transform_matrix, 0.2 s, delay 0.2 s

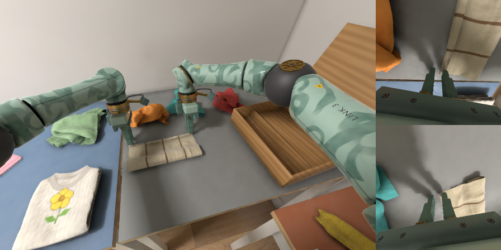R 588 -128 20, -25 0 -97, -97 2 25, 17. L 587 102 22, -26 0 -97, -97 2 26, 17. Base. Head -14 46. Camera 197 -20 456, 68 -17 -72, -25 -97 0
right matrix: -0.018 -0.967 -0.255 0.588 -1.000 0.018 0.002 -0.128 0.003 0.255 -0.967 0.020; gripper: 0.017
left matrix: -0.016 -0.965 -0.261 0.587 -1.000 0.017 -0.003 0.102 0.008 0.261 -0.965 0.022; gripper: 0.017
base: 0.000 0.000 0.000
head: -0.251 0.798

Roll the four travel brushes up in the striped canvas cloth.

right matrix: -0.018 -0.994 -0.111 0.599 -1.000 0.019 0.001 -0.128 0.001 0.111 -0.994 0.037; gripper: 0.024
left matrix: -0.017 -0.993 -0.113 0.599 -1.000 0.017 -0.001 0.102 0.003 0.113 -0.994 0.039; gripper: 0.024
head: -0.248 0.799
